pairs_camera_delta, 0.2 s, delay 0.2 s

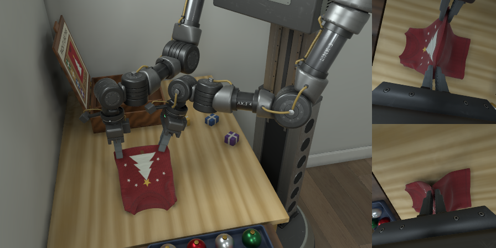R -209 91 1124, 4 85 53, -20 -51 84, 8. L -77 71 1142, -33 84 44, -20 -51 84, 8. Base. Camera 1610, -2 -81 -58

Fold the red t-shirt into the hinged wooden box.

R: position x=-1 y=-19 z=-13 rotation rx=-2.8 ry=+0.2 rz=-0.1 grip=-1 | L: position x=+0 y=-20 z=-13 rotation rx=-2.9 ry=+0.5 rz=-0.5 grip=-1 | base forward=+0 left=+0 turn_left=+0.0
